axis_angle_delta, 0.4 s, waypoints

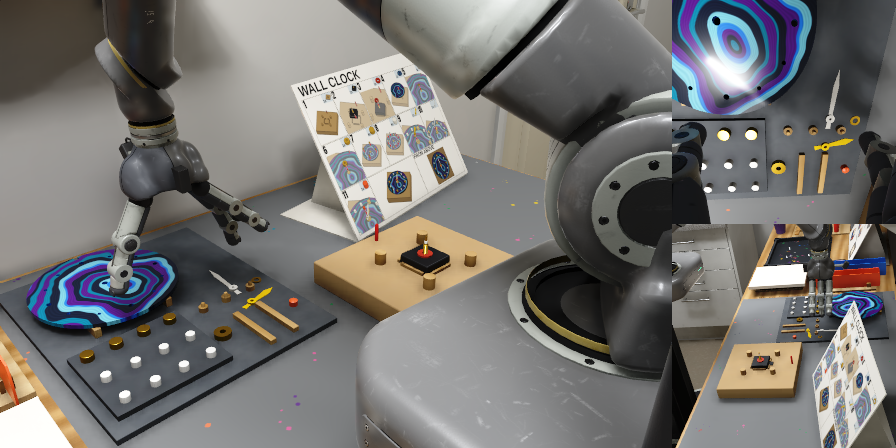R 648 79 95, 0 -6 -100, 6 -100 6, 152, tips 0 -93 176, 30 122 159, 0 90 178, -30 125 157. Base. Camera -107 379 529, 71 -55 -44, -62 -79 -1

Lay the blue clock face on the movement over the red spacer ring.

position: 7.1 13.6 -0.8; rotation: -0.07 -0.02 -1.00 21.6; thumb: 0.0 0.0 0.0; index: 0.0 0.2 -0.2; middle: 0.0 0.0 0.0; ring: 0.0 0.0 0.0
base: 0.0 0.0 0.0
